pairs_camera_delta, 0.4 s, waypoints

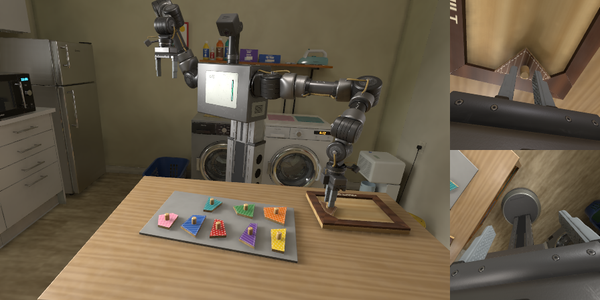R -273 -352 1214, -5 95 32, -75 -25 62, 110. L 400 197 996, -5 95 32, 0 32 -95, 27. Base. Camera 543, 5 -95 -32

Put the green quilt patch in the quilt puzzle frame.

R: position x=+0 y=+0 z=+0 | L: position x=-46 y=-29 z=-13 rotation rx=-0.4 ry=+7.0 rz=+2.5 grip=+11 | base forward=+0 left=+0 turn_left=+0.0
